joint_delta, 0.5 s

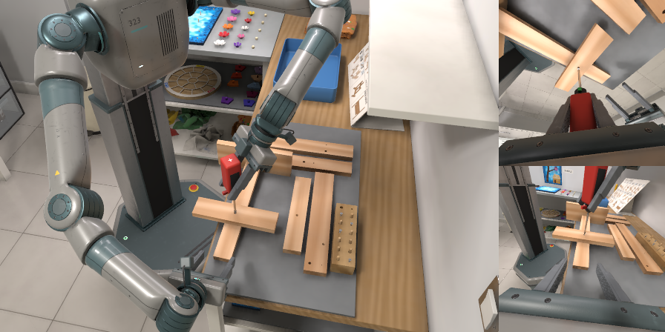R joints 52 34 -49 49 110 -104 71, 605 -252 876, -40 75 -52, 88 48 1, 71. L joints 97 13 -115 97 -60 42 137, 521 -116 972, -21 -48 -85, 94 -34 -5, 42. Torso joints 771. Base. Camera 1085 -629 1818, -49 51 -71, 73 68 -1

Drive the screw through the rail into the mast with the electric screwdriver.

R497505502512502502507500 L528507517516518519507490 B500500500
